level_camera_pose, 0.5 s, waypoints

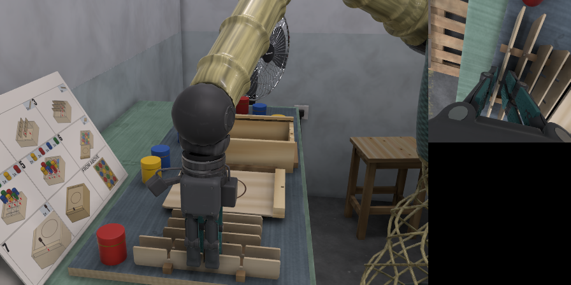R -17 410 537, -1 100 0, 17 0 99, 20. Base. Camera 469, 0 38 92, 100 1 0
R496602384499600500517500599020 B500500500

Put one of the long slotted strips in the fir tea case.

R496604385499600500517500599000
